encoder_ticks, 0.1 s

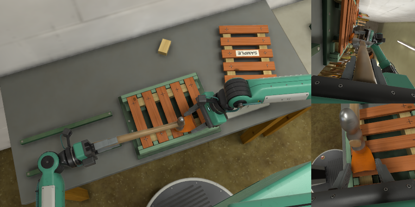R joints 40 56 -71 128 -113 51 -21, 402 -114 67, 8 61 -79, 99 -11 1, 55. L joints 5 36 -19 99 126 -77 2, 445 153 111, -13 -99 1, 1 1 100, 32. Torso joints 720. Base. Camera 198 132 1060, 30 -16 -94, -45 -89 0
2503,2690,1244,3500,762,2628,1809,55,2107,2456,1837,3175,3483,1170,2070,32,720,0,0,2048

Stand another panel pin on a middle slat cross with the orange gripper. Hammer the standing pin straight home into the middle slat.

2503,2690,1243,3500,761,2629,1808,45,2104,2424,1867,3225,3570,1188,2108,0,720,0,0,2048
